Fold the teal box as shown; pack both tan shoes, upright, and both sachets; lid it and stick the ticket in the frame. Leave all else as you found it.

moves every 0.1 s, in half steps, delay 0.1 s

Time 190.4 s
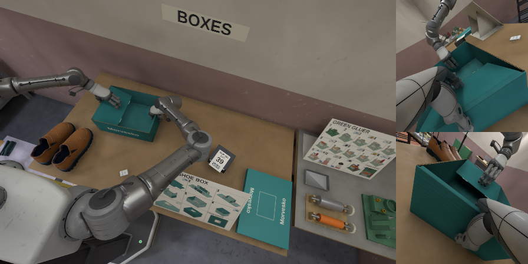C563 R457755393501600500402501520005t516535634i525556636m506557635r489556632e513673321 L386740406505600499402505520081t510500636i525404636m506401635r489402631e292669366

Rt497518494 L502524502503502519500t501462492i499520497m500511499r500503500e523482516
Rt497519494i499496498 L506522501501500514500t501473493i499511497r500506500e520484514
Rt497519494m500498499 L506520501t499485496i500503499m500502500r500508500e513492508
Rt497519494 Lt498496498i500495500m500496500
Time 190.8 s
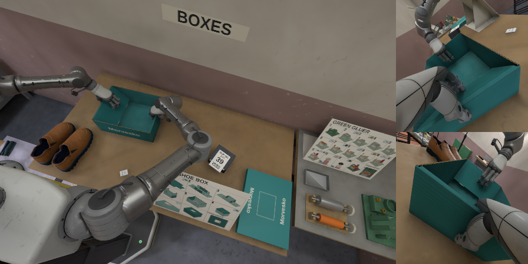C563 R458755393500600500402500520006t516534634i525555635m506556634r489555631e513673321 L384742407492600502402492520047t513483636i524423635m507416634r489405631e296666368

Rt497519494 L506512499498502500500t498501500i501490501m500493501
Rt497519494 Lt498504500i501489501m500494501
Rt497519494 L502510502t499505500i501492501m500495501
Rt497519494 Lt499505500
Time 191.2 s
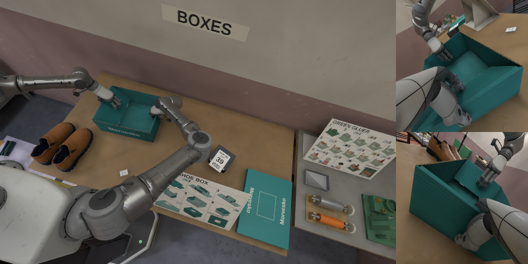C563 R458755393500600500402500520005t516534634i525555635m506556634r489555631e513673321 L386743407491600502403491520061t512489635i525414635m507410635r489411632e297666369

Rt497519494 L497508504500500500500i500499500
Rt497519494 L491518506501500508500t501488500i499507499m500503499
Rt497519494 L482534509503500517500t502483500i499508499m500504499
Rt497519494 L484532509503500517500t502489499m500505499r499501500
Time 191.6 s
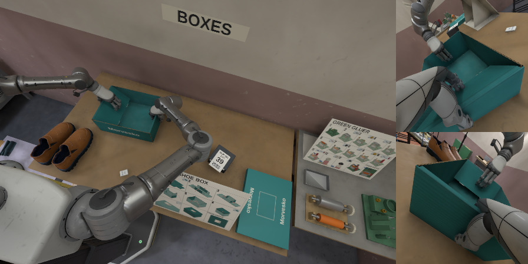C563 R458755393500600500402500520005t516535634i525556635m506556634r489556632e513673321 L385744407489599502403489520067t511493635i525411635m507408635r489411632e297666369

Rt497519494 L490518508t501494499i499510499m500508500r499505500
Rt497519494 L495514507501500504500t501501499i500507500r500508500
Rt497518494 L495514507501500504500t501500500i500508500m500507500r500510500
Rt497518494m500497498 L493512507t501498500i500507500m500505500r500510500
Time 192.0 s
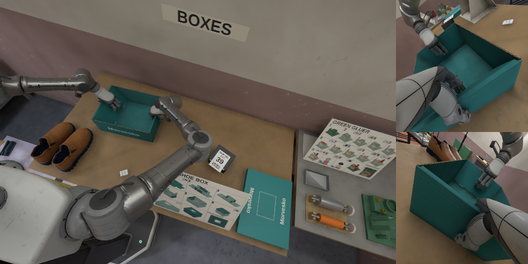C563 R458755393500600500402500520005t516535634i525556635m506556634r489556632e513673321 L383748408481598504404481520048t513483634i524419635m507417635r489417632e299666369

Rt497518494 L493510507500500500500t501496500m500504500
Rt497518494 L493510507498500498500t502495500i500505499m500503500r500505500
Rt497518494 L493508507t501495500i500506499m500503500r500504500
Rt497518494 L493508507498500498500t501496500i499506499m500503500r500502499
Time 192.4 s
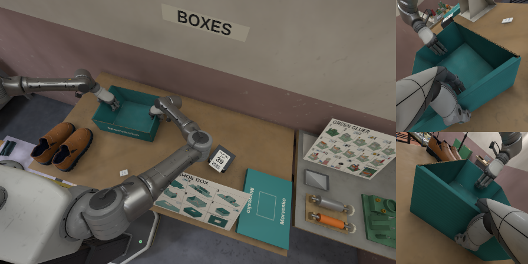C563 R457755393501600500402500520005t516535634i525556635m506556634r489556632e513673321 L382748408481598504404481520042t514480634i525423635m507421635r488424632e299666369

Rt497518494 L493506507t501497500i499507499m500503500r500503499
Rt497518494 L495506505t501497500m500503500
Rt497518494 L497506504500500500500m500503500r500501500
Rt497518494i499494498 L497504504t500497500i500506500m500503500r500501500
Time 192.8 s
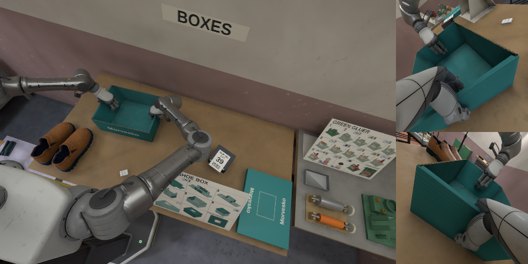C563 R457755393501600500402501520005t516535634i525556635m506556634r489556632e513673321 L381749408483598504404482520034t514476634i524426635m507425635r488427631e298667369

Rt497518494 Lt500497500m500503500
Rt497518494 Lt500496499i500507499m500504499
Rt497518494
Rt497518494i499495498 Lt500498500i500505499m500503500
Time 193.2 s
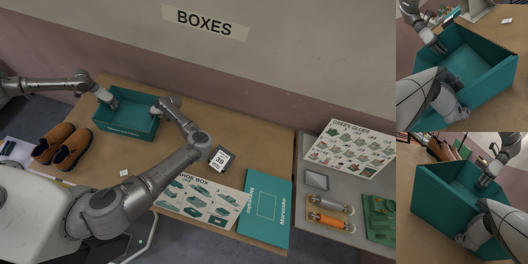C563 R457755393501600500402501520005t516535634i526556635m506556634r489556632e513673321 L381749408483598504404482520031t514475634i525428635m507427635r488428631e298667369

Rt497518494 Lt499499500
Rt497518494 Lt499499500m500501500
Rt497518494 L495504505499500496500t500489498i499509498m500503499r500501500
Rt497518494 L491504506498500491500t500487498m500504499
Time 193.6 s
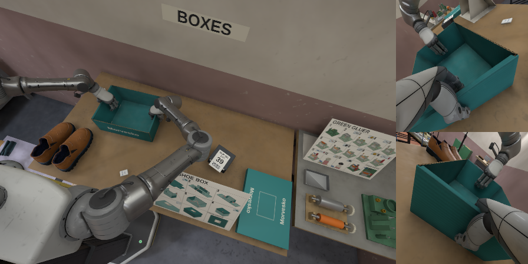C563 R457755393501600500402501520005t516535634i526556635m506556634r489556632e513673321 L381749408483599504404483520029t514475634i525430635m507429635r488428631e298667369

Rt497518494 L491504506498500489500t500486497i499510497m500505498
Rt497518494 Lt499487498i499512497m500506499r500501500
Rt497518494 L495504507499500494500t499487497i499514496m499507498r500502500
Rt497518494 L493504507498500491500t499486497m499508498
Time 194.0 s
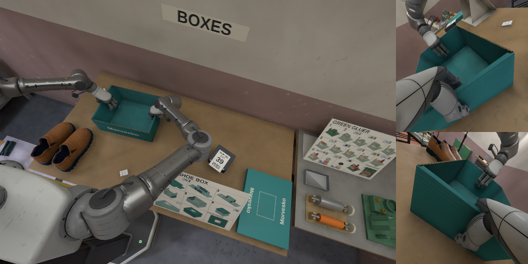C563 R457755393501600500402501520005t516535634i526556635m506557634r489556632e513673321 L380749409489599503403489520023t515470634i525431635m507430635r489429631e296668367

Rt497518494 L491504506498500491500t499484496i498516495m499509497r500502500
Rt497518494 L490502508498500491500t499483495i497516495m500509497r500502500
Rt497518494 L490502508498500489500t499483495i497517495m500510497
Rt497517494 L488504508498500489500t499482495i498518494r500503499
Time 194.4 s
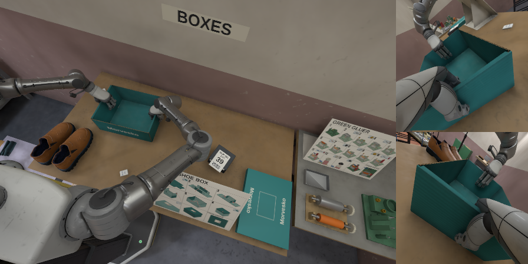C563 R457755393501600500402501520005t516536634i526557636m506557634r489556632e513673321 L379748409496600501402496520021t515469633i525432636m506431636r489431631e294669366

Rt497517494i498494498 L489504506498500489500t499482495i498519493m500511496
Rt497517494 L491504506498500491500t499481494i498520492m500511495r500504499
Rt497517494 L490504508497500495500t499480494m499512495r500503499
Rt497517494 L493504507t498480494i497521492
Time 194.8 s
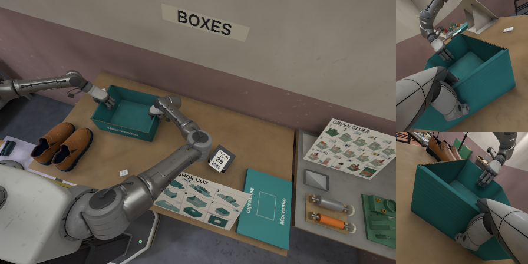C563 R457755393501600500402501520005t516536634i525557636m506557634r489557632e513673321 L379748409503600500402503520020t516468633i526432636m507431636r489432631e291671364

Rt497516494 Lt498479493m499512494r500504499
Rt497516494 Lt498478493i496522491m500513494
Rt497516495 Lt498479493
Rt497516495 L492504509t498476491i496523490
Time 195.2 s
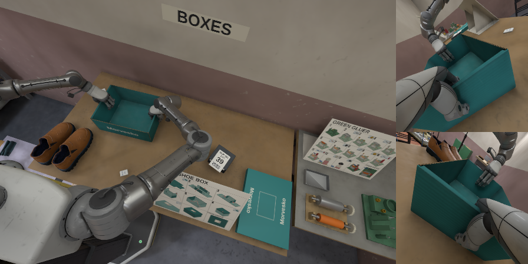C563 R457755393501600500402501520005t516536634i525557636m506557634r489557632e513673321 L379748409504600499402504520019t516468633i526432636m507432636r489432631e291672364

Rt497516495 L489502514500502498500t498475491m499513494r500504499
Rt497516495i498493497 L489500514499502496500t498475491i496524490
Rt497516495m500495498 L488502512497502493500t498475491i496525489m499514493r500505498
Rt497516495 L488502510499500494500t498475491i497525489m499514493
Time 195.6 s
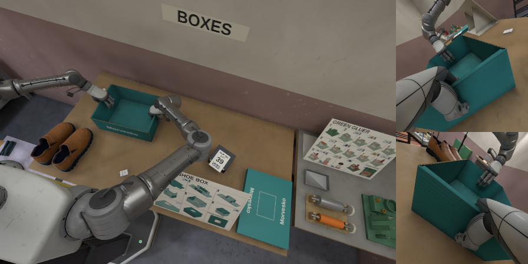C563 R457755394501600500402500520005t516537634i525558636m506558634r489557632e513673321 L378747410506600499403506522017t516466633i524433636m507432636r488432631e292672364

Rt497516495i499492497 L488502508t497475491i498526489m499515493r501505498
Rt497516494 Lt497475490
Rt497515494r500496498 L491502506498500500500t497475490i496525488
Rt497515494 Lt496474489i498525488r500504499
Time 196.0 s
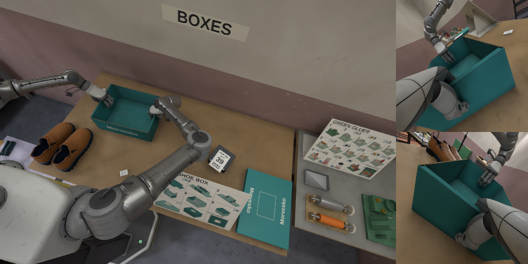C563 R457755394500600500402500520005t516537634i526558636m507558635r489557632e513673321 L378747410508600498403508522012t516464632i523436635m507435635r489434630e291673363

Rt497515494 Lt496474489m499513493
Rt497515495 L492504509t496473488i502525488r500504499
Rt497515495 Lt496472488m500513493
Rt497515495 Lt496473488r500504499
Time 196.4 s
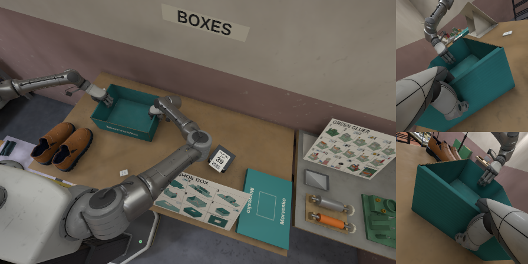C563 R457755394500600500402500520005t516537633i526558636m507558635r489557632e513673321 L377747410509600498403509522010t517462632i523437634m506436634r489436630e291673363

Rt497516495 Lt496473488
Rt497516495 L495504505t497471488i496526488m498514494r500504499
Rt497516495 Lt496473488r499502500
Rt497516495 Lt496472488
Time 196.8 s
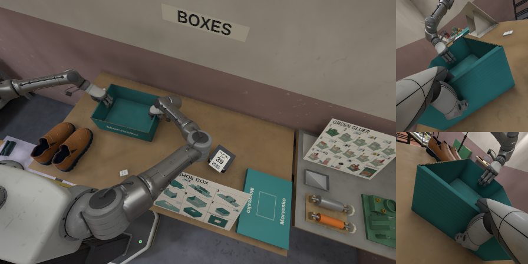C563 R457755393500600500402500520005t516537634i526558636m507557635r489557632e513673321 L377747411509600498403509522003t517460632i525441634m506440633r489439629e291673363

Rt497516495 Lt497474489i496522489m500511495
Rt497516494m499495497 L495512507503500507500t498488496i498510496m500505498r501501500
Rt497516494 L494520509505500515500t500500499i500499500m500499500r501500500e510478514
Rt497516494 L496524509503500515500t500501500r501499500e514480515
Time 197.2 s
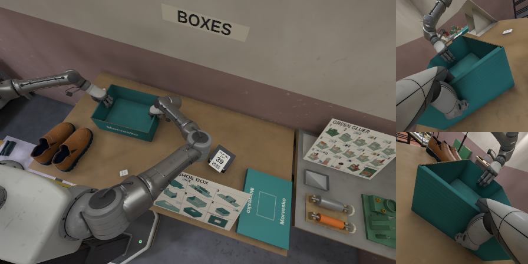C563 R457755393500600500402500520005t516537634i526558636m506557634r489557632e513673321 L377748411505600499403505522004t517461632i524441634m506440634r489439630e291672364

Rt497516495 L497522508
Rt497516495 L495526505
Rt497516495 L495526505t500499500
Rt497516495 L495520505m500502499r500501499
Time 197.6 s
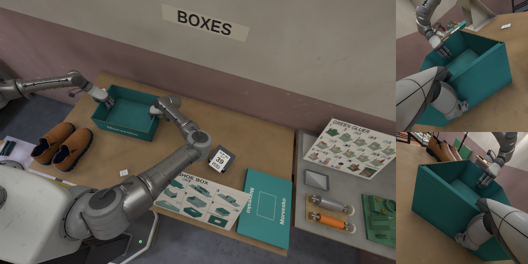C563 R457755393501600500402501520005t516537634i526558636m506557634r489557632e513673321 L377752411501600500402501522008t517462632i525438635m506438634r490437630e294672365

Rt497516495 Li500503499
Rt497516495 Li499504499m500503499
Rt497516495 Li499504498
Rt497516495 Lt499503501i499500500m501498501r499497501
Rt497516495 Lt500494499i499505498m500501500r499498501
Rt497516495 Lt502478492i498514495m500505498r499500501
Rt497516495r500497499 Lt504464482i497523490m499511495r500503499
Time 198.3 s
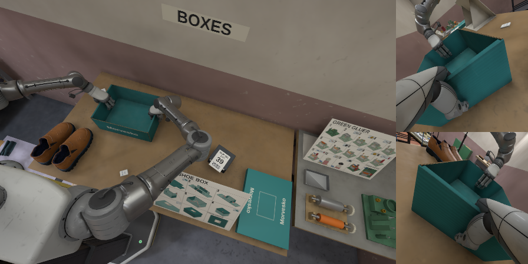C563 R457755393501600500402501520005t516537634i526558636m506557634r489557632e513673321 L377753411501600500402501522009t517462633i524437635m507436634r489435630e294673365

Rt497516494 Lt504466482i497523489r500504499
Rt497516494 Lt504467482i497525489m499512495r500504499
Rt497516494 Lt503467482i501525488m500512495
Rt497516495 Lt503467482r500504499
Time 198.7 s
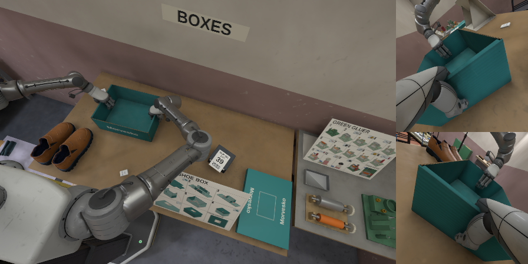C563 R457755393501600500402501520005t516537634i526558636m506557634r489557632e513673321 L377753411501600500402501522003t517457632i521438635m506437634r488437630e294673365

Rt497516495 Lt503467482
Rt497516495 Lt502471485i497522489m499510495
Rt497516495 L497508508500502502500t501486494i499510496m500505498r500502499
Rt497516495 L498508510t500501500i499500500m499500500r500499500
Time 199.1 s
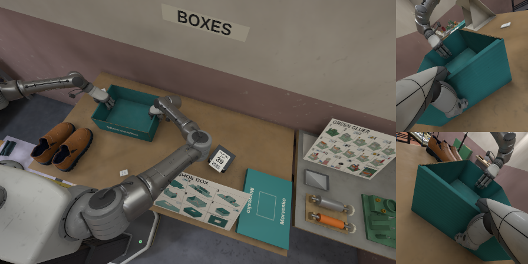C563 R457755393501600500402501520005t516536634i526557636m506557634r489557632e513673321 L377753411501600500402501522003t517458632i527439635m506438634r488437631e294673365

Rt497516495 L498512510i497499500m500499500
Rt497516495 L496520509i499499500m500499500r500499500
Rt497516495 L497524508t500501500m500499500r500499500
Rt497516494 L497524506r500499500
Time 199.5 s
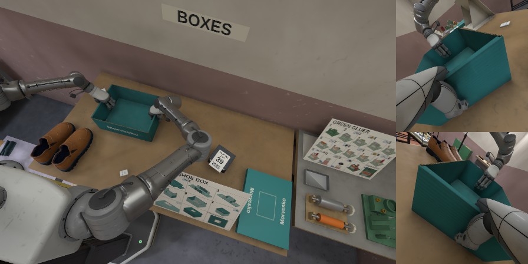C563 R457755393501600500402501520005t516536634i526557636m506557634r489557632e513673321 L377754412500600500403500523007t517459632i524436636m506436635r488435631e295674365

Rt497516495 L497528506
Rt497516495 L495530505
Rt497516495 Lr500501500
Rt497516495 L495528505t500499499i499501499m500501499
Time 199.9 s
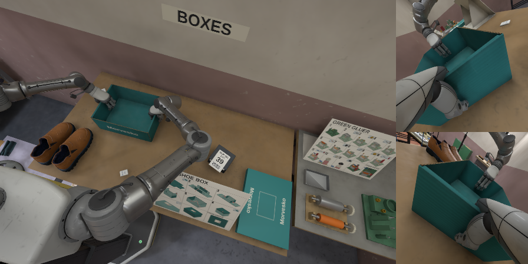C563 R457755393501600500402501520005t516536634i526557636m506557634r489557632e513673322 L377755412500600501403500523009t517461632i524436635m506435635r488435631e296674365

Rt497516494
Rt496516494 Lt500501501i500500499m501499501r500498501
Rt496516494 Lt499498500i501504499m501500500r500502501
Rt496516495 Lt501484495i500512496m500505498r500505500
Rt496516495 L493530503t503470486i498519492m499510495
Rt496516495 L493532503t504466481i497522490m499510495r500507497
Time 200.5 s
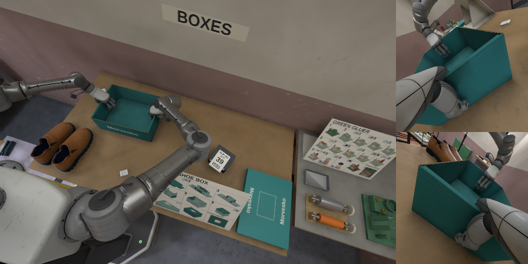C563 R457755393501600500402501520005t516536634i526557636m506557634r489557632e513673322 L377755412501600502403500523004t517459632i525439634m506438634r488437632e296675365

Rt496516495 Lt504465481m500510496r500507497
Rt496516495 Lt504466482i498522490m500510496
Rt496516495 Lt504466481
Rt496516494m500495498 Lt504466481
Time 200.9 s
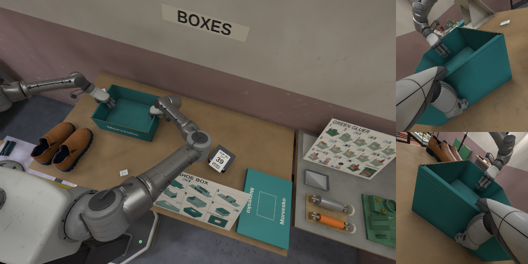C563 R457755393501600500402501520005t516536634i526557636m506557634r489557632e513673322 L377755412500600501403500523003t517458632i522439634m507438634r488438631e296675365

Rt496516494 L493534503t504466481
Rt496516494 L493536503t504466481i496521490
Rt496516494 L493538503t504466481
Rt496516495 L493540503t504466481
Rt496516495 Lt504466481
